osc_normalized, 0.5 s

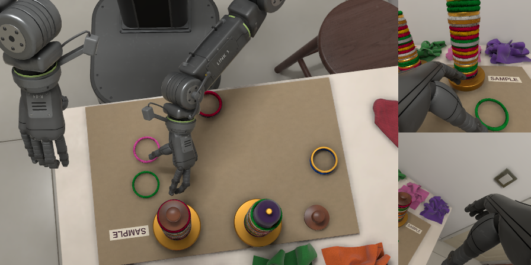R 563 -81 468, 0 0 -100, 100 0 0, 81, tips 13 -10 103, 18 89 104, 3 90 105, -11 90 102, -24 88 86. L 557 57 65, 37 -51 -78, -85 -52 -6, 81, tips 13 8 104, 20 -86 105, 5 -87 105, -8 -34 55, -18 -33 50. Camera 802 122 1370, -25 1 -97, 2 100 1

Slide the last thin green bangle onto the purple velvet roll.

[0.001, -0.005, -0.001, 0.000, 0.000, 0.000, -1.00, 0.000, 0.000, 0.000, 0.000, 0.000, 0.000, 0.000, 0.000, 0.000, 0.000, 0.000, 0.000, 0.000, 0.000, 0.000, 0.074, -0.194, -0.164, 0.001, -0.002, -0.005, -1.00, 0.000, 0.000, 0.000, 0.000, 0.000, 0.000, 0.000, 0.000, 0.000, 0.000, 0.000, 0.000, 0.000, 0.000, 0.000]
